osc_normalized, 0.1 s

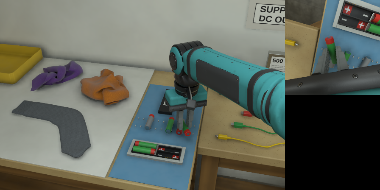R 571 -356 55, 0 0 -100, 64 77 -1, 17. Camera 206 343 684, 50 -67 -55, -81 -59 -2

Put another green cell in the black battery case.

[-0.003, 0.103, 0.000, -0.004, -0.002, 0.288, 1.00]
